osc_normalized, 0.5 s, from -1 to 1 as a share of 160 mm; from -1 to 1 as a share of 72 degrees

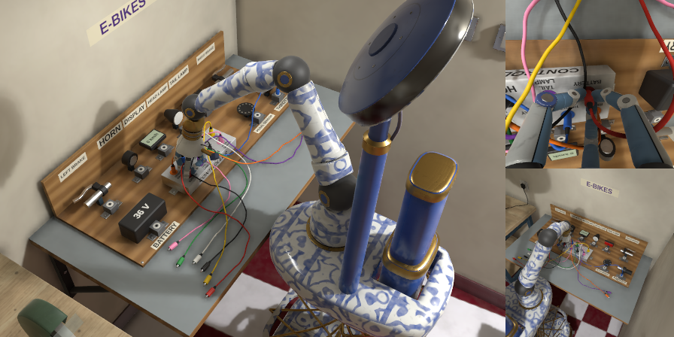R 546 54 68, 9 16 -98, 49 85 19, 6, tips 0 -14 144, 8 6 144, -6 7 144. Base. Camera -315 997 1387, 38 -58 -72, -84 -54 -1

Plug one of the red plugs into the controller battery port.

[0.000, 0.002, 0.009, 0.000, 0.000, 0.000, 0.83, 0.000, -0.016, 0.007, 0.017, 0.007, 0.016, -0.016, 0.011, 0.017, 0.000, 0.000, 0.000]
